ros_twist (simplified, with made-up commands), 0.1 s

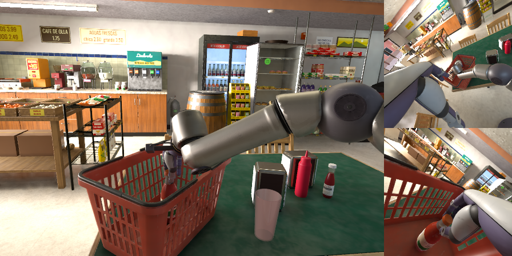R 759 44 854, 23 -5 -97, 94 -26 23, 19, tips 16 29 137, 24 67 138, 5 61 138, -12 57 134. L 304 104 1281, 0 0 -100, -100 0 0, 106, tips 17 12 136, 28 -115 137, 6 -116 138, -18 -116 134. Camera 146 320 1165, 84 -48 -24, -49 -87 2

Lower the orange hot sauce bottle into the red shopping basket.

right_twist: {linear: {x: 0.000, y: 0.000, z: -0.005}, angular: {x: 0.00, y: 0.00, z: 0.00}}
right_gripper: {position: 0.004}
right_thumb: {thumb_x: -0.026, thumb_y: -0.150, thumb_z: 0.080}
right_index: {index_x: 0.004, index_y: 0.100, index_z: 0.052}
right_middle: {middle_x: 0.000, middle_y: 0.049, middle_z: 0.032}
right_ring: {ring_x: 0.000, ring_y: 0.000, ring_z: 0.000}
left_twist: {linear: {x: 0.000, y: 0.000, z: 0.000}, angular: {x: 0.00, y: 0.00, z: 0.00}}
left_gripper: {position: 0.106}
left_thumb: {thumb_x: 0.000, thumb_y: 0.000, thumb_z: 0.000}
left_index: {index_x: 0.000, index_y: 0.000, index_z: 0.000}
left_middle: {middle_x: 0.000, middle_y: 0.000, middle_z: 0.000}
left_ring: {ring_x: 0.000, ring_y: 0.000, ring_z: 0.000}
